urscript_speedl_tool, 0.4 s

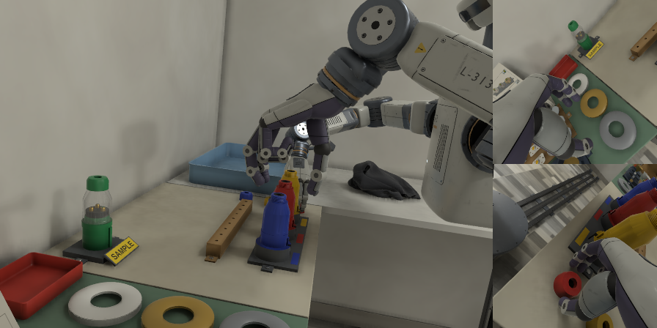R 191 366 1183, -1 100 0, -3 0 -100, 49, tips 15 17 124, 23 81 126, 6 81 125, -10 40 66, -22 39 59. L 69 138 550, 0 100 0, 89 0 -45, 59, tips 15 -10 124, 24 -84 126, 6 -84 126, -10 -40 66, -21 -39 60. Camera 1171, 2 21 98, 100 -9 0

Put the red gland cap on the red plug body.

speedl(in_tool([-0.001, -0.001, 0.008, 0.00, 0.00, 0.00]), a=5) # right
rq_move(162) # right
set_thumb([0.000, 0.002, 0.000]) # right
set_index([0.000, -0.014, 0.000]) # right
set_middle([0.000, -0.016, 0.000]) # right
set_ring([0.000, 0.000, 0.007]) # right
set_little([0.000, 0.000, 0.007]) # right
speedl(in_tool([0.000, 0.000, 0.000, 0.00, 0.00, 0.00]), a=5) # left
rq_move(98) # left
set_thumb([0.000, 0.000, 0.000]) # left
set_index([0.000, 0.000, 0.000]) # left
set_middle([0.000, 0.000, 0.000]) # left
set_ring([0.000, 0.000, 0.000]) # left
set_little([0.000, 0.000, 0.000]) # left
